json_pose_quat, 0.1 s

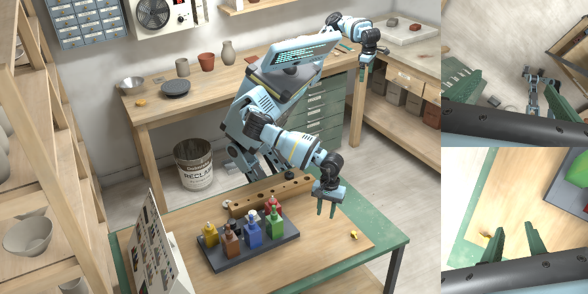R 561 -530 146, 1 -17 -99, -99 -16 1, 36. L 368 364 278, 0 0 -100, 0 -100 0, 110. Base. Camera 966 -1540 1238, -54 62 -58, 80 60 -10
{"right": {"position": [0.561, -0.530, 0.146], "rotation": [0.059, 0.759, -0.646, 0.059], "gripper": 0.036}, "left": {"position": [0.368, 0.364, 0.278], "rotation": [0.001, -1.000, 0.000, 0.000], "gripper": 0.110}, "base": [0.000, 0.000, 0.000]}

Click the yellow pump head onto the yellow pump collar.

{"right": {"position": [0.602, -0.498, 0.116], "rotation": [0.051, 0.835, -0.542, 0.075]}, "left": {"rotation": [0.000, -1.000, 0.000, 0.000]}}
